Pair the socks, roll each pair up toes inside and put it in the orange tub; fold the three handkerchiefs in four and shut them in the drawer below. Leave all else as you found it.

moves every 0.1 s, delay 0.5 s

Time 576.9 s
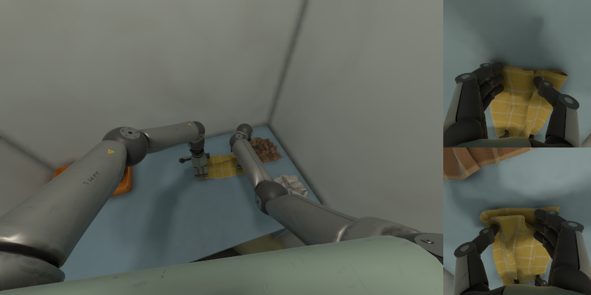C552 R528696378499600497518497402063t500458645i523538647m500538647r477538647e540621296 L474695366500600499482501598052t500539644i523468647m500469647r477468647e443580313 E493552

Rt500499500 Lt500487499i500507499m500507499r500507499
Lt500487498i500507499r500506499
Lt500491499m500505500r500505500
Li500504500m500504500r500504500
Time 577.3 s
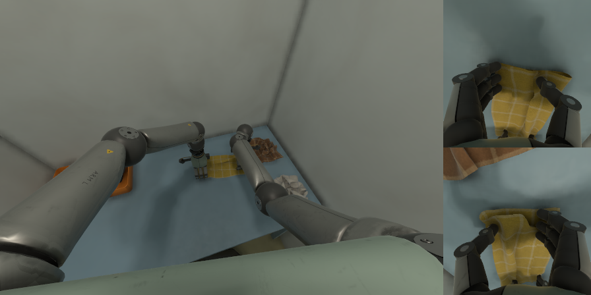C552 R528696378499600497518497402067t500457645i523542647m500542647r477541647e540621296 L474695365500600499482501598061t500543644i523464647m500464647r477465647e443580313 E493552

hold
Rt500499500 Lt500500501
Lm500501501
Lt500501501
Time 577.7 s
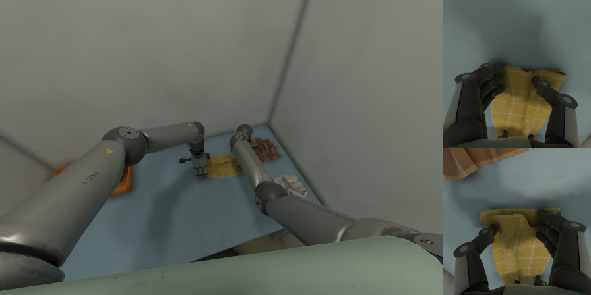C552 R528696378498600497518497402067t500457645i523542647m500542647r477542647e540621296 L474695365500600499482501598044t500533644i523471646m500470646r477471646e443580313 E493552

Rt500499500
Lr500501501
hold
R500498499 L499498499
R500495499 L499495499i500501501
R501490499 L500491499
R501487498 L500487499m500501500
R500486499t500501500 L500485499t500502500i500498500m500499500r500498500
R500486500 L499486501t500506500i500492500m500493500r500492500
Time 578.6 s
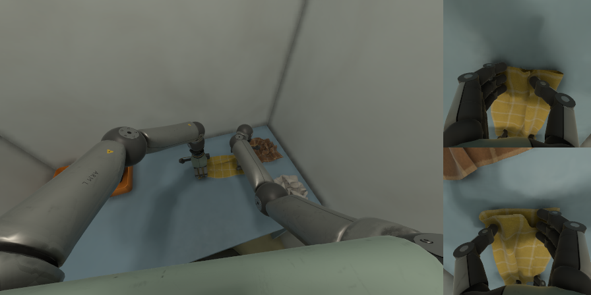C552 R528696378499600497518497402068t500456645i523542647m500542647r477542647e540621296 L474695365500600499482501598039t500531644i523474646m500474647r477474647e443580313 E493552

R500487501 L500487504t500509500i500487500m500487500r500487500
R500489501 L501489506t500509501i500487500m500487500r500487500
R499491502 L501492505
R500493501 L500494503t500504500
